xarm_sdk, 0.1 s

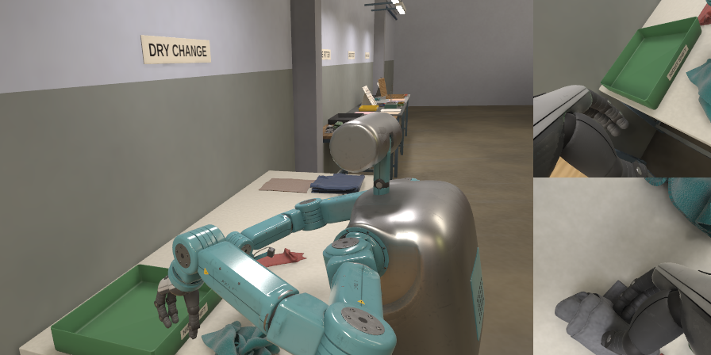R 483 -51 842, 9 -84 -54, -5 54 -84, 28, tips 15 26 124, 21 69 125, 4 68 125. L 348 450 1060, -1 0 -100, -98 21 1, 50, tips 15 -15 125, 21 -79 125, 4 -79 125. Base. Camera -170 957 1539, 50 -82 -26, -86 -51 -5
right.set_servo_cartesian([483.4, -51.4, 841.6, -122.9, 0.1, -174.2])
right.set_gripper_position(246)
right.move_thumb(14.8, 25.6, 124.4)
right.move_index(20.8, 68.7, 125.1)
right.move_middle(4.4, 68.0, 124.8)
left.set_servo_cartesian([347.9, 450.3, 1060.0, 179.5, -0.3, -102.0])
left.set_gripper_position(441)
left.move_thumb(14.7, -14.5, 124.7)
left.move_index(20.9, -79.3, 125.2)
left.move_middle(4.2, -79.4, 125.3)
base.move(0.0, 0.0, 0.0)

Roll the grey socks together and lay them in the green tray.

right.set_servo_cartesian([483.8, -52.8, 843.6, -122.8, 0.1, -174.3])
right.set_gripper_position(275)
right.move_thumb(14.8, 24.6, 124.4)
right.move_index(20.9, 68.8, 125.7)
right.move_middle(3.4, 71.3, 125.6)
left.set_servo_cartesian([347.9, 450.5, 1060.2, 179.5, -0.3, -101.9])
left.set_gripper_position(443)
left.move_index(21.0, -79.4, 125.2)
left.move_middle(4.1, -79.1, 125.6)
base.move(0.1, -0.2, 0.0)
